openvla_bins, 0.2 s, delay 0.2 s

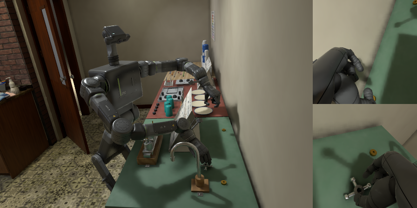R 254 291 1114, 37 81 46, 43 29 -85, 22, tips 15 21 124, 15 72 125, 6 44 75, -10 40 66, -21 39 59. L 345 18 1347, 11 93 36, -60 -23 77, 23, tips 17 -21 106, 17 -73 108, 6 -44 74, -10 -41 66, -21 -39 60. Base. Camera 747, -11 -92 -36

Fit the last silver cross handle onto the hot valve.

127 128 128 128 128 128 57 128 128 128 128 128 128 128 128 128 128 128 128 128 128 128 127 128 128 128 128 128 61 128 128 128 128 128 128 128 128 128 128 128 128 128 128 128 128 128 128
